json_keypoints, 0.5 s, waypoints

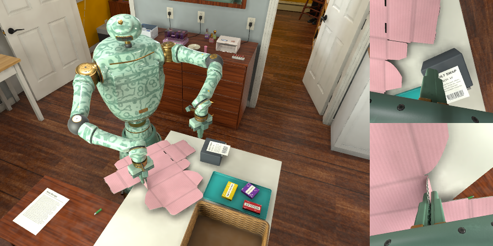R 574 -207 64, 6 -1 -100, 7 -100 1, 2. L 543 143 156, -1 0 -100, 0 100 0, 0. Base. Camera 1321 -437 1088, -64 40 -66, 54 84 -1
{"right": {"points": [567.0, -206.5, 183.7, 572.9, -196.2, 63.8, 574.5, -218.2, 64.0]}, "left": {"points": [543.6, 142.6, 276.4, 542.8, 152.7, 156.4, 542.7, 132.7, 156.4]}, "base": [0.0, 0.0, 0.000]}

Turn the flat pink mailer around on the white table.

{"right": {"points": [588.7, -155.0, 182.3, 593.3, -144.4, 62.5, 598.3, -163.8, 62.6]}, "left": {"points": [543.5, 142.7, 276.5, 542.7, 152.8, 156.5, 542.6, 132.8, 156.5]}}
